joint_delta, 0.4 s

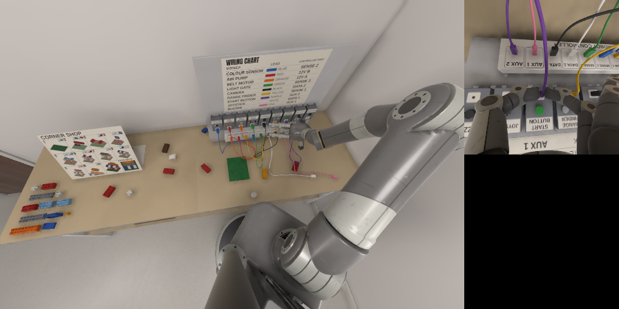R joints 6 47 16 115 -47 -36 -64, 671 233 178, 51 60 -61, -72 69 7, 6, tips 0 -15 156, 30 121 160, 0 14 160, -30 123 159. Torso joints 853. Base. Head 33 62. Camera -6 191 923, 40 26 -88, 54 -84 0

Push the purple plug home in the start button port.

R489510504476494514506503t500497503i500504496m500500500r500502498 B500500500
